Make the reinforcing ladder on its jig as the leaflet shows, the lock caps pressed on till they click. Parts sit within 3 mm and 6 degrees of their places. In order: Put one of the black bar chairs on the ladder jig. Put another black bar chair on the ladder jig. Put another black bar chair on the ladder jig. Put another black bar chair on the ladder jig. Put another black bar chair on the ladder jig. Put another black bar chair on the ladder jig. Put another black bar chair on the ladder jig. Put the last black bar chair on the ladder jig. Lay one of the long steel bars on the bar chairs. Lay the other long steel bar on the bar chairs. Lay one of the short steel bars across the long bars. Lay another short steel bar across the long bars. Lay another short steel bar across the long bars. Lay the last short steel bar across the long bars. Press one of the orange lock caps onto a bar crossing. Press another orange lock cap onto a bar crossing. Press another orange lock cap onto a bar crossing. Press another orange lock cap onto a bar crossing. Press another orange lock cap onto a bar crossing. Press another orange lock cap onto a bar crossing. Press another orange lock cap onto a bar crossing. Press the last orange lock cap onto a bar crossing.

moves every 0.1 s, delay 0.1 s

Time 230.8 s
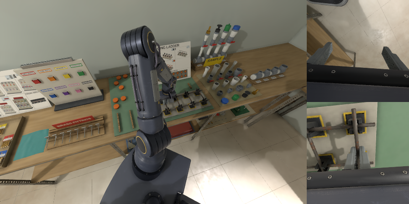C554 R523672371500600500405500470007e491548342 L388623185500600500460500408110e458533169 E434554

R501508499
R501505499
hold
hold
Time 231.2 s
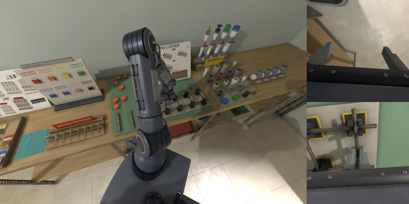C554 R523674370500600500405500469007e491549344 L388623185500600500460500408110e458533169 E434554

hold
hold
hold
hold
hold
R500500499500500500525
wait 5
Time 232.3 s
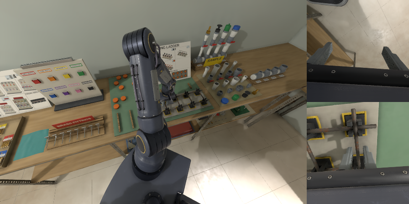C554 R523674370500600500405500469032e491549344 L388623185500600500460500408110e458533169 E434554

R498491502
R494477506
R484470515
R472475526e477496488
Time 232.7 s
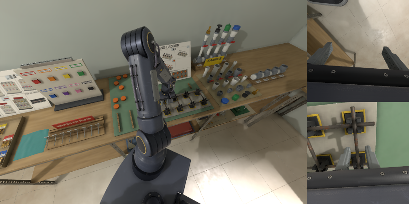C554 R521669372500600500405500469032e489546339 L388622185500600500460500408110e458533169 E434554

R463485536
R459494540
R459499541500501500526
R459500541
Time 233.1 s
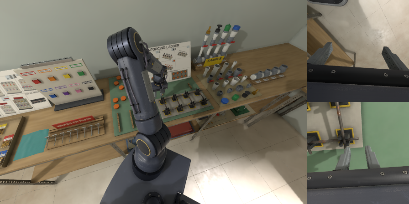C554 R506663386500600500405500470032e477550340 L388623185500600500460500408110e458533169 E434554

R458499541e473523511
R459499540
R459500540
R460500540
